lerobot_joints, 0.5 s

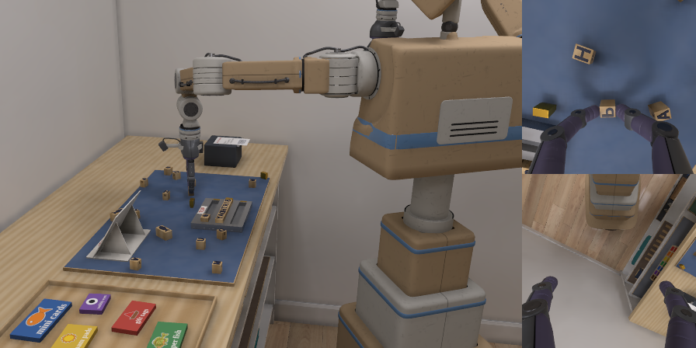R joints 150 -13 -119 77 -59 64 93, 347 -12 351, 0 0 -100, 0 100 0, 126, tips 0 -74 146, 0 74 147. L joints 85 70 -98 73 -76 2 -94, 347 571 35, 1 0 -100, 99 -13 1, 18, tips 0 16 146, 0 -18 147. Torso joints 493. Base. Camera -1132 834 629, 89 -29 -35, -30 -95 2
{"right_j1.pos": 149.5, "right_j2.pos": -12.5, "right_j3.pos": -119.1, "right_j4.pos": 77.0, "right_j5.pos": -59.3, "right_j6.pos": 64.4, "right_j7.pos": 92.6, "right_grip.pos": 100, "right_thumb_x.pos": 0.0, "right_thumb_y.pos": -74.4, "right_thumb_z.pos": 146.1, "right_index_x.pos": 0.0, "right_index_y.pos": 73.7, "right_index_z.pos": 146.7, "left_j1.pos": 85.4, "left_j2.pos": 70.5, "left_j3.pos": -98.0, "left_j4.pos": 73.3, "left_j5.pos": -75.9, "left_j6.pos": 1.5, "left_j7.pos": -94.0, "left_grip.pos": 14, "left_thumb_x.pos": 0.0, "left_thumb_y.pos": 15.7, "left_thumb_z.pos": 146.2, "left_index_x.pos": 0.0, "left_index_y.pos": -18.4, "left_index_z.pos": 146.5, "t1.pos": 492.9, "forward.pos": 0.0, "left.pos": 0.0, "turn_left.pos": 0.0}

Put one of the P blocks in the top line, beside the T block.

{"right_j1.pos": 149.6, "right_j2.pos": -12.5, "right_j3.pos": -119.1, "right_j4.pos": 77.1, "right_j5.pos": -59.3, "right_j6.pos": 64.4, "right_j7.pos": 92.6, "right_grip.pos": 100, "right_thumb_x.pos": 0.0, "right_thumb_y.pos": -74.4, "right_thumb_z.pos": 146.1, "right_index_x.pos": 0.0, "right_index_y.pos": 73.6, "right_index_z.pos": 146.8, "left_j1.pos": 88.3, "left_j2.pos": 75.1, "left_j3.pos": -95.1, "left_j4.pos": 80.6, "left_j5.pos": -81.7, "left_j6.pos": 0.0, "left_j7.pos": -83.3, "left_grip.pos": 0, "left_thumb_x.pos": 0.0, "left_thumb_y.pos": 8.4, "left_thumb_z.pos": 142.6, "left_index_x.pos": 0.0, "left_index_y.pos": -6.3, "left_index_z.pos": 142.0, "t1.pos": 492.9, "forward.pos": 0.0, "left.pos": 0.0, "turn_left.pos": 0.0}
